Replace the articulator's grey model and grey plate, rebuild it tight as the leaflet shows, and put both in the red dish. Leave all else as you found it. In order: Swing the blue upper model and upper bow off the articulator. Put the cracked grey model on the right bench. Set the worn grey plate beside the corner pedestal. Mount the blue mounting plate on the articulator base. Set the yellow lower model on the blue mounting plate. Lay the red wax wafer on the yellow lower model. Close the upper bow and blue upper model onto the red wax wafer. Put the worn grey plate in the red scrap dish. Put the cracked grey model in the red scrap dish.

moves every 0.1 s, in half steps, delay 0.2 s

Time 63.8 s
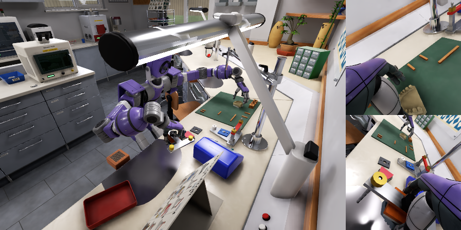C532 R501637409502600495585501553059t515510624i525583626m506586626r490543556e419624412 L630657544483598488442500581075t515498624i524408626m506408625r490460566e562622606

L500522500t500496500i500501500
L500512500t500487500i499505500m500506500r500499498
Lt500497500i500501500m500501500r500500501
Lt500503500i500501500r500500501
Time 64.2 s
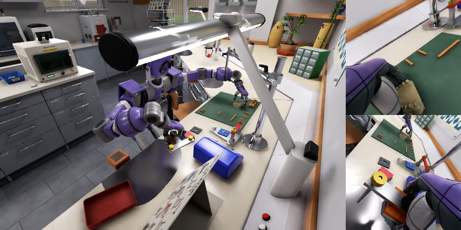C532 R501637409502600495585501553059t515510624i524583626m506586626r490543556e419624412 L630662544483598488442500581067t515493624i524411626m506412625r490460566e562623606

Ri496479497 Lt500506500
Lt500498500i500499500m500503500
Lm500505500
hold
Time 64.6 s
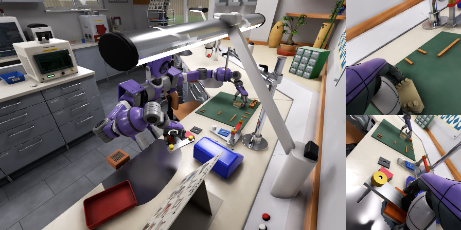C532 R501637409502600495585501553059t516510624i524583626m506586626r490543556e419624412 L630663544483598488442500581066t515493624i524412626m506413625r490460566e562623606

Lt500496500m500505500
Lt500496500m500505500
Lt500495500i500502500m500502500
Lt501484499i499507500m500507499r500500497
Lt502474495i499513499m500512497
Lt502472494i499513499m500514496r500500497
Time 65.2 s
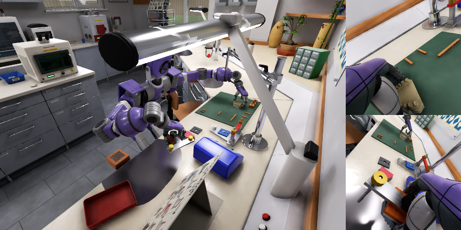C532 R501637409502600495585501553059t516510624i523583626m505586626r490543556e419624412 L630662544483598488442500581058t515489625i524412626m506418625r490460566e562623606

Lt502471494i499515499m500516496r500500497
Lt502471494i499516499m499517496r500500497
Lr500500497
Lr500500497
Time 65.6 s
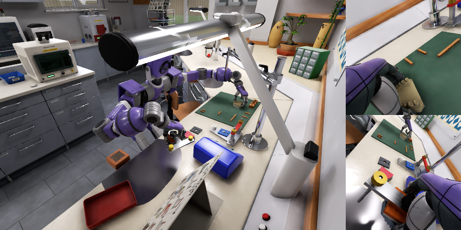C532 R501637409502600495585501553059t516510624i523583626m505586626r490543556e419624412 L630663544483598488442500581055t515486624i523414625m507419625r490460562e562623606

L500496500
L500484500i500515499m500515496r500499497
L496470502500502500500
L484468513498508499500
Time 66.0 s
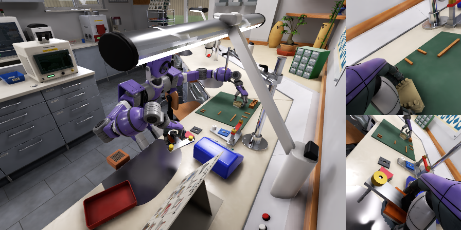C532 R501637409502600495585501553059t516510624i523583626m505586626r490543556e419624412 L630662544483598488442500581055t515487624i523414625m506420625r490460558e562623606

Rt502537491m502481497 L466474525497516498500t501470493r500499499
L443484546496526499500
L420492557496536499500
L401496564494542498500r499499499
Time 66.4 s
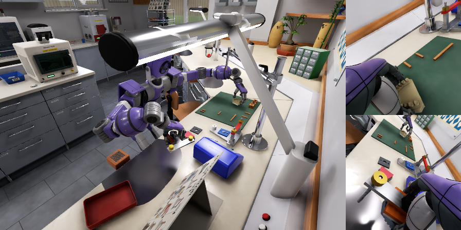C532 R501637409502600495585501553059t515510624i523583626m506586626r490543556e419624412 L625656547483598488448502586055t515487624i524414625m506420625r490458556e558621612

L388498555492542497500e428478567
L379498522493534500500e432484558
L377496482494526501500
L385496444
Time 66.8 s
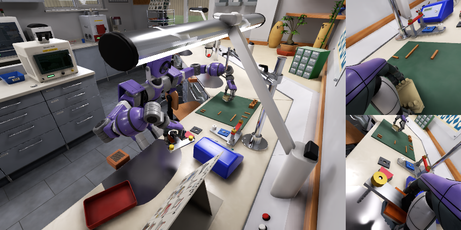C532 R501637409502600495585501553059t515510624i524583626m506586626r490543556e420624411 L604656559482598489474506596055t514486624i524414625m506420625r489457555e544617625

L394500421
L404498406499498502500
L412498402499494502500
L419494395499488502500
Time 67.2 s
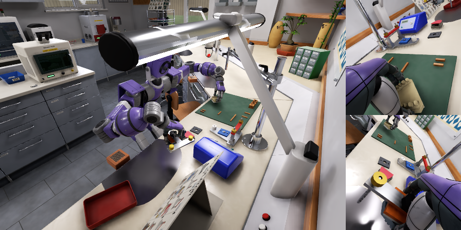C532 R501637409502600495585501553059t515510624i524583626m506586626r490543556e419624412 L581655547481598489482507598054t514486624i524414625m506420625r489457555e538615629

L433488388499482502500
L460478381500470500500t503470494
L486468377502456501500
L519460385502442501500e604530396
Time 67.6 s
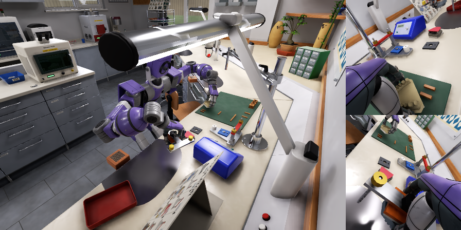C532 R501637409502600495585501553059t515510624i524583626m506587626r490543556e419624412 L566654526482598488472506596054t514486624i524414625m506420625r489457555e547617623

L540460397501432503500
L544470406502428501500
L535484415502424501500
L526494421500422500500
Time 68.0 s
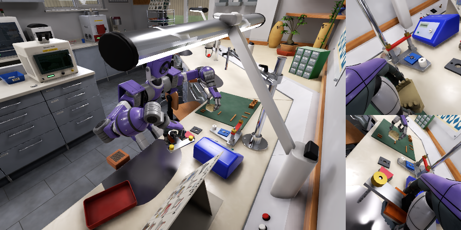C532 R501637409502600495585501553059t515510624i524583626m506587626r490543556e419624411 L570646502486598483435504576055t515487624i524415625m506420625r489457555e567622599

L519502429500424500500
L514508432500424500500e526494361
L510512435502422501500e514480365
L506512437502422501500e500458367
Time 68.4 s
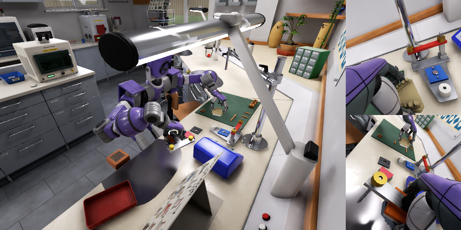C532 R501637409502600495585501553059t515510624i524583626m506587626r490543556e419624411 L575646486495597478405502531055t515487625i524415625m506420625r489457555e575622570

L505514438503422499500e488444374
L507516440503422499500e476444378
L507514440500424500500e465450377
Re500500500 L506512441500428500500e457456389
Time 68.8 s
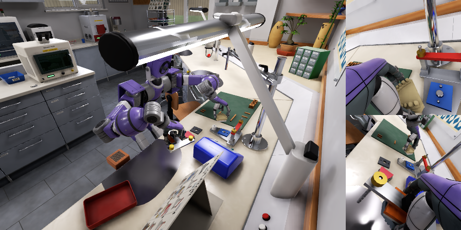C532 R501637409502600495585501553059t515510624i524583626m506587626r490543556e419624412 L577649473506598479403501477055t515487625i524415625m506420625r489457555e573612544

L505512446500436500500e451466402
L504512455500448500500e454480418
L503512463500460500500t504470493e459488436
L501516477500474500500e472498459
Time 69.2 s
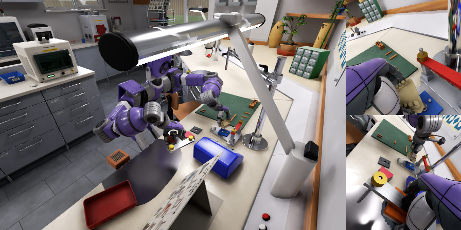C532 R501637409502600495585501553059t515510624i524583626m506587626r490543556e419624412 L578652461514598485426500433055t515487625i524415625m506420625r489457555e563606523

L501518488498488499500e486500478
L501514496
hold
L500498500499500502500
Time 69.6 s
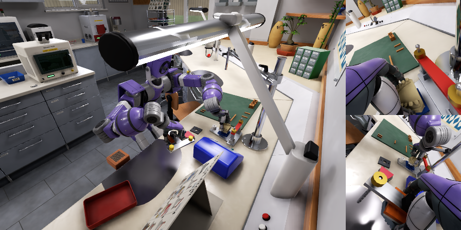C532 R501637409502600495585501553059t515510624i524583626m506587626r490543556e419624412 L578655456517598487438500422055t516487624i524414625m506420625r489457555e559605517

hold
L499500502500500500500
L499500502
hold
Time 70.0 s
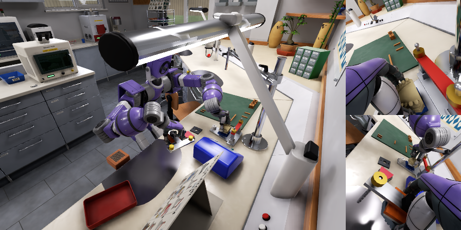C532 R501637409502600495585501553059t515510624i524583626m506587626r490543556e419624412 L578655456516598487438499422055t516486624i524414625m506420625r489457555e559605517

L500502500
L498506499500498500500t501470493i499515499e494492494
L497508498e493488496
L498506499e497494498
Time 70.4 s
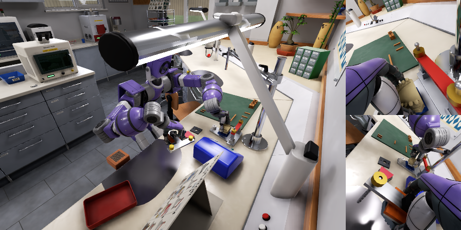C532 R501637409502600495585501553059t515510624i524583626m506587626r490543556e419624412 L578656456516598487438500421055t516486624i524414625m506420625r489457555e559605516

L500508500e497492501
L500510500e497494501
L500508500e497494498
L499508502e498496499
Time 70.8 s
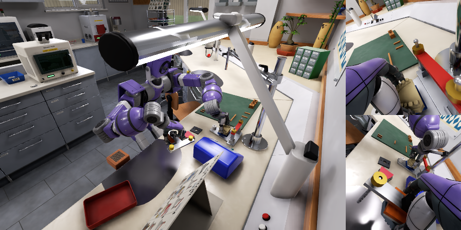C532 R501637409502600495585501553059t515510624i524583626m506587626r490543556e419624412 L578658456516598487439500421054t515486624i524414625m506420625r489457555e558603516

Le498494499
hold
hold
hold
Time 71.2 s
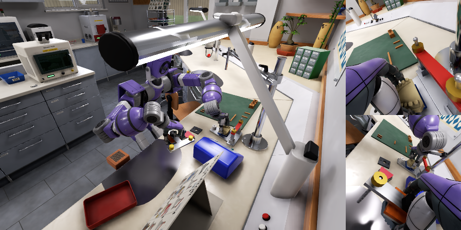C532 R501637409502600495585501553059t515510624i524583626m506587626r490543556e419624412 L578659456516598487438500421054t515486624i524414625m506420625r489457555e557602516

Lt501477496i499511500m500512498
L500498500t500492499i500504500m500504499
L500496500t500501500i500499500m500499500
L500492500t500501500i500499500m500499500
L500480500t500501500i500498500m500499500
L499470502t500502500i500498500m500498500
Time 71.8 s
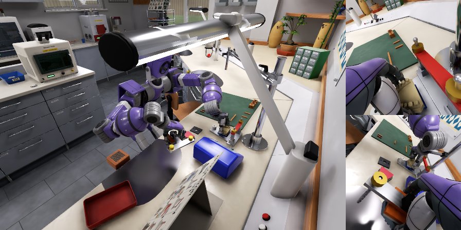C532 R501637409502600495585501553059t515510624i524583626m506587626r490543556e419624412 L578658456516598487438500421059t515489624i524413625m506418625r489457555e557602516

L496464502500502500500t500506500i500495500m500494500r500501502e492468504
L491464503500508500500t500507500i500496500r500501505e492458509
L474474507500522500500t500504500i500499500r501502508e502462523
L458490513500538500500i500502500m500499500r501502506e513470535
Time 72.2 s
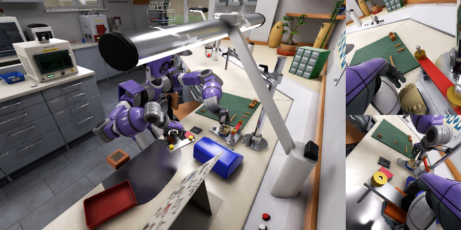C532 R501637409502600495585501553059t515510624i524583626m506587626r490543556e419624412 L577651456516598487437500423068t515493624i524408626m506413625r489458557e556596517

L441498513500554500500i500504500r500501505
L430498511503564499500r500500503
L424500502504570501500
L425500490507570500500e502482518
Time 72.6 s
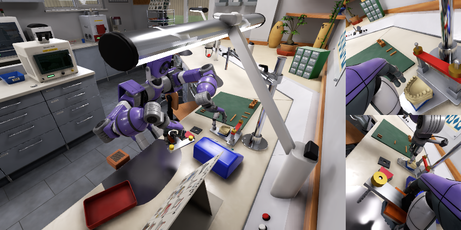C532 R501637409502600495585501553059t515510624i524583626m506587626r490543556e419624412 L565650459511598482413501450068t515495624i524411626m506412625r490460565e559591525

L425500483510572499500r500500501e499488509
L427500480511572498500e501498503
L429500476511572498500
L430500472513574499500
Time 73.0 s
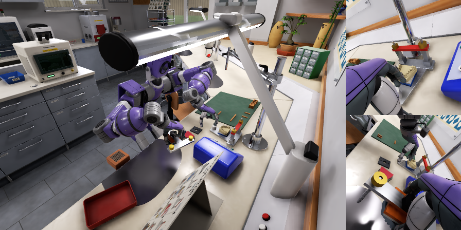C532 R501637409502600495585501553059t515510624i524583626m506587626r490543556e419624412 L550650456504599485400504500068t515495624i524412626m506412625r490460566e559589527

L429498469513572499500
L431500470511570498500e496500492
L436500474510564499500e496500492
L441502477510560499500e494500491
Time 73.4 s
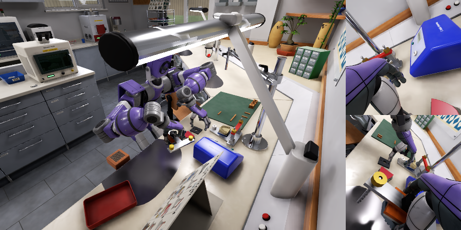C532 R501637409502600495585501553059t515510624i524583626m506587626r490543556e419624412 L535650451500600493413504550068t515495624i524412626m506412625r490460566e559589526

L450508481507548500500
L461514483506538499500
L478522490503522499500
L492526497
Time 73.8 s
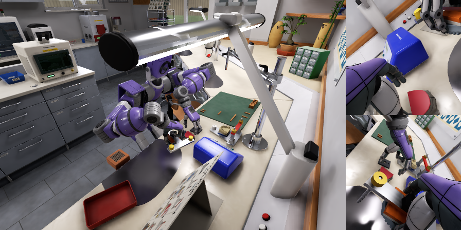C532 R501637409502600495585501553059t515510624i524583626m506587626r490543556e419624411 L524652447500600500437500578068t515495624i524412626m506412625r490460566e557590523

L499518502
hold
hold
hold
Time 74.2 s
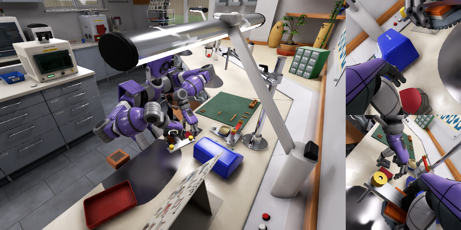C532 R501637409502600495585501553059t515510624i524583626m506587626r490543556e419624411 L523655446500600500440500580068t515495624i524412626m506412625r490460566e558592522

L503502502500504500500
L505506503500508500500
L505510503
L501514503500504500500
L501516503
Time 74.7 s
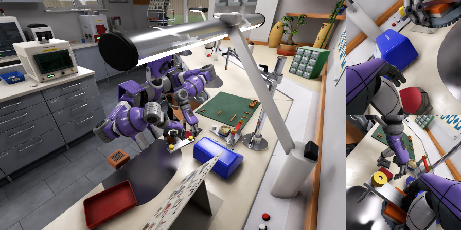C532 R501637409502600495585501553059t515510624i524583626m506587626r490543556e419624411 L524656447500600500443500582068t515495624i524412626m506412625r490460566e559593523

L502514501
L500508500
L500504500
hold
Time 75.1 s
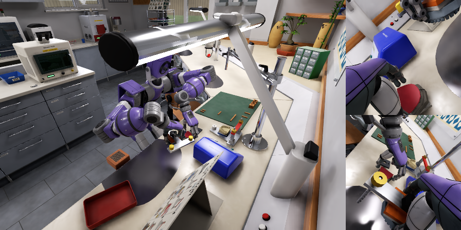C532 R501637409502600495585501553059t515510624i524583626m506587626r490543556e419624411 L524659447500600500444500583068t515495624i524412626m506412625r490460566e560595523

L500500500
Lt500497500i500502500m500503500
Lt500495500i500504500m500505500
Lt500495500i500505500m500505500
Lt500495500i500505500m500505500
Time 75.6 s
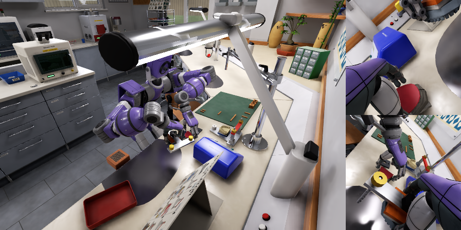C532 R501637409502600495585501553059t515510624i524583626m506587626r490543556e419624411 L524659447500600500443500583062t515491624i524415626m506415625r490460566e560595523

Lt500496500i500505500m500505500
Lt500501500i500505500m500500499
Lt500501500i500505500m500499500
Rt504538491m501480496 Lt500499500i500500499m500501500
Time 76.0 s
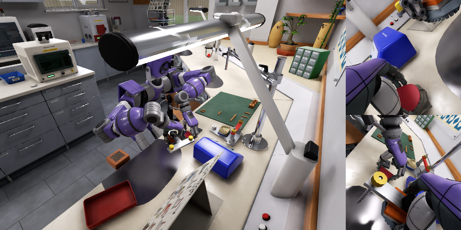C532 R501637409502600495585501553059t515510624i524583626m506587626r490543556e419624411 L524659447500600500444500583057t515490624i524420626m506417625r490460566e560595523

Lt500494500i500501500m500503500r500500499
Lt500493500r500500497
Li500502500
Li500503500m500503500r500500497
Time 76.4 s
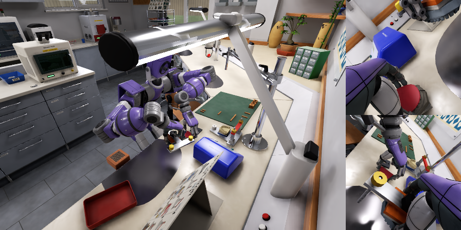C532 R501637409502600495585501553059t515510624i524583626m506586626r490543556e419624411 L524659447500600500444500583056t515490624i524420625m506418625r490460565e560595523

L500498500r500500497
L500484500
L502468501r500499498e496476509
L507452504500504500500
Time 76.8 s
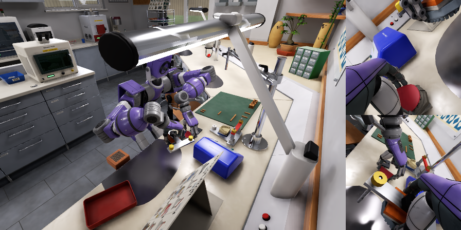C532 R501637409502600495585501553059t515510624i524583626m506586626r490543556e419624411 L524658447500600500444500583055t515489625i524421626m506418626r490459561e559594523

L514444507500510500500
L533458515500524500500
L554480524500536500500
L574496533501550503500
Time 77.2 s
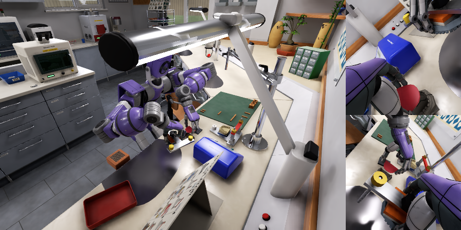C532 R501637409502600495585501553059t515510624i524583626m506586626r490543556e419624412 L527648448501600500451500587055t515489625i524421626m506418626r490459560e561590530

L586498537501558503500
L600500534500566500500e537546592
L602500528500568500500e525546570
L605500516500570500500e519558539
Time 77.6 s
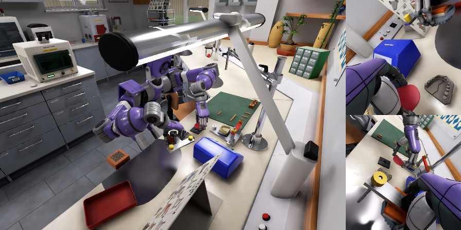C532 R501637409502600495585501553059t515510624i524583626m506586626r490543556e419624412 L544648455500600501488499599055t515489625i524421626m506418626r490459560e571598549

Re503502499 L606500507498568499500e513570502
L602502499498564499500
L593502495500560500500
L573504492501550498500
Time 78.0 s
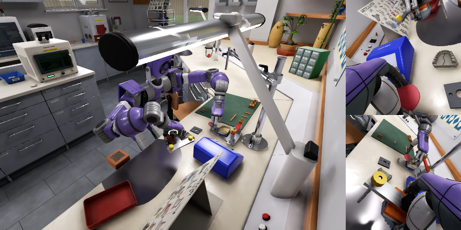C532 R501637409502600495585501553059t515510624i524583626m506586626r490543556e419624411 L567647457500600500535500594055t515489625i524421626m506418626r490459560e574611551

L558506493499540497500
L539512495499526497500
L520520499499512497500
L507516500
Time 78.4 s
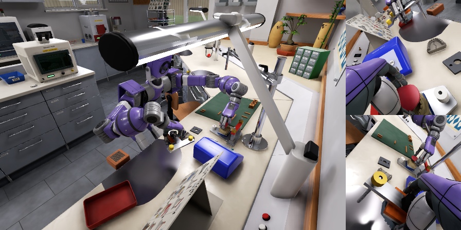C532 R501637409502600495585501553059t515510624i524583626m506586626r490543556e420624412 L579649455500600500561500579055t515489625i524421626m506418626r490459560e572614540

hold
hold
Lt501495500
hold
L499502502501500503500
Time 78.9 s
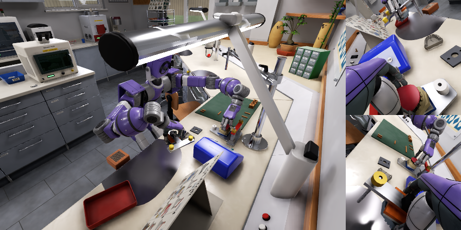C532 R501637409502600495585501553059t515510624i524583626m506586626r490543556e420624412 L580651455501600500562500578055t515489625i524421626m506418626r490459560e572615539

L499508502504502505500
L500510500
Rt502538491 L500510500
L502506501
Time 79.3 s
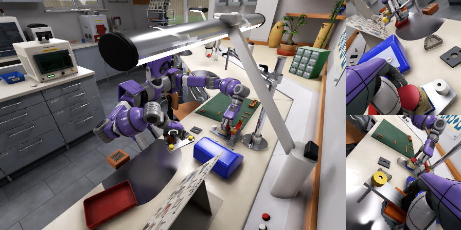C532 R501637409502600495585501553059t515510624i524583626m506586626r490543556e420624412 L580652455499600501563500578055t516489625i524421626m506418626r490459560e571616538

hold
hold
R505488503 L500500500t500496500
R514480507 L499496502t500498500i500501500m500501500
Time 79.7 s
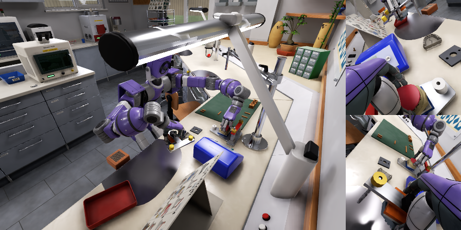C532 R501637409502600495585501553059t514510624i524583626m506587626r490543556e420624412 L580653455498600501563500578055t516489625i524421626m506418626r490459560e571616538

R536484522500496500500 L499494502t500501500i500499500m500499500
R557492534500494500500 L500492500t500501500
R573498542500492500500 L500486500498500499500t500502500i500498500m500498500
R581498548500490500500e577496497 L501478503497498498500t500502500i500497500m500497500
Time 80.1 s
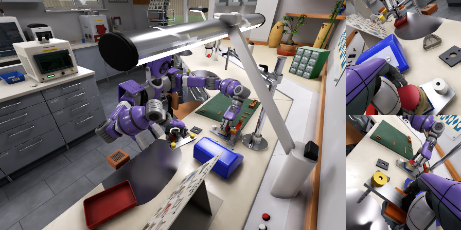C532 R506635412502600495584501555059t514510624i524583626m506586626r490543556e427624410 L580652455499600502563500578057t516490625i524421626m506417626r490459560e571616538

R585498553500490500500 L499478516498490496500t500505500i500494500m500495500e508484534
R583496551500492500500 L496484534499478497500t500508500i500489500m500492500r500501503
R583496551501492498500 L493490553500462500500t500506500m500494500r500501504
R583496551499490497500 L491496571499448502500r500501504
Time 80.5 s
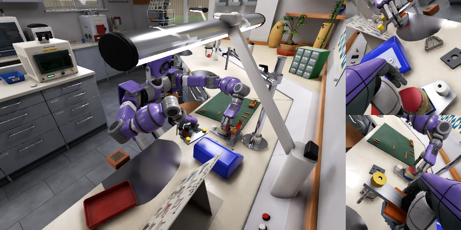C532 R523635421502600495580502560059t514510624i524583626m506587626r490543556e444623410 L580648457501600500559499581065t516494625i524416626m506413626r490459560e573613545

R582496550499490497500 L488498586500440500500r500500503
R583496551498492496500 L486498596500434500500r500500502e493484635
R583498551498492496500 L483498600499430502500e480482629
R585498550498490496500 L484498595499432502500
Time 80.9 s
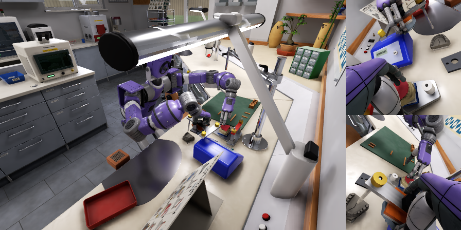C532 R541635431503600495576501565059t514510624i524583626m506586626r490543556e462622414 L578648473501600500524499597075t515498625i524408626m506408626r490460565e575612571

R583498549498490496500 L485500586501438503500
R582496550497492493500e570480540 L487498576501444503500
R580496549497492493500 L490500561502456501500
R580498549497492493500t504538491 L491500549502464501500
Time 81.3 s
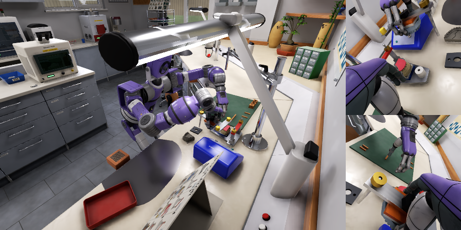C532 R559635441505600494571500570059t514510624i524583626m506586626r490543556e478620421 L576647492500600499477501597076t515499625i524408626m506408626r490460566e569611592

R577498547496492495500 L495500535502474501500
R569502541496492495500 L497500522500484500500
R550508529 L498500511500492500500
R531518518499498497500
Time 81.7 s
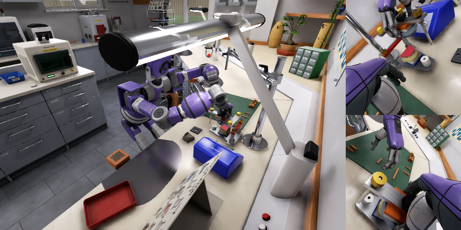C532 R575635451509599492567500574059t515510624i524583626m506586626r490543556e492616433 L574647501500600500455500589076t515499625i524408626m506408626r490460566e566611598

R513522506499498497500
R503520502
hold
hold
